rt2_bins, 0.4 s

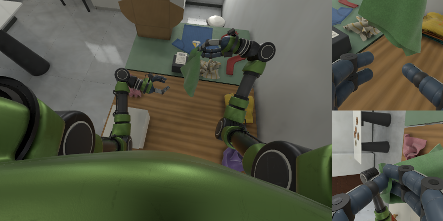R 574 -80 417, 16 87 -46, 14 -49 -86, 0, tips 0 -5 144, 12 3 146, -12 5 147. L 496 77 220, 49 -77 -41, -84 -54 0, 34, tips 0 27 146, 12 -25 147, -12 -25 147. Base. Camera 89 8 871, 35 5 -93, 15 -99 0

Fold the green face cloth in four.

0 118 124 126 128 128 167 255 128 128 128 128 128 128 128 128 128 128 128 128 128 128 128 186 128 128 128 128 128 128 128 128 128 128 128 128
